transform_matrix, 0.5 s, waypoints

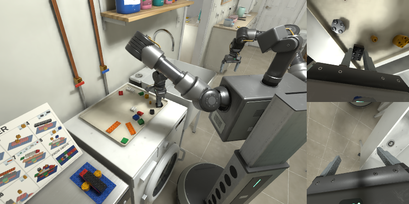R 576 -173 142, 0 0 -100, 0 100 0, 110. L 367 415 35, 0 0 -100, 100 7 0, 33. Base. Camera -460 598 733, 76 -14 -63, -15 -99 3
right matrix: -1.000 0.000 -0.001 0.576 0.000 1.000 0.000 -0.173 0.001 0.000 -1.000 0.142; gripper: 0.110
left matrix: -0.074 0.997 -0.001 0.367 0.997 0.074 0.000 0.415 0.000 -0.001 -1.000 0.035; gripper: 0.033
base: 0.000 0.000 0.000

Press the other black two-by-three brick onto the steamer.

right matrix: -1.000 0.000 0.000 0.576 0.000 1.000 0.000 -0.173 0.000 0.000 -1.000 0.142
left matrix: -0.074 0.997 0.000 0.367 0.997 0.074 0.000 0.415 0.000 0.000 -1.000 0.035; gripper: 0.000
